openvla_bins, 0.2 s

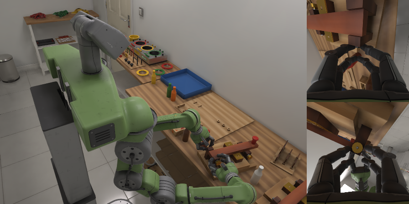R 314 290 1070, -12 -23 97, -87 49 1, 32, tips 18 -25 147, 18 24 147, -18 17 145, -18 -17 145. L 283 232 1168, 45 62 64, -84 54 7, 9, tips 18 12 146, 18 -13 146, -18 -7 146, -18 4 146. Base. Camera 961, 4 -80 -59

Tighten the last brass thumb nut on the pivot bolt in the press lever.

126 130 128 140 152 97 45 128 130 128 128 126 128 128 125 129 128 130 128 128 128 128 128 128 128 0 128 128 128 128 128 128 128 128 128 128 128 128 128 128 128
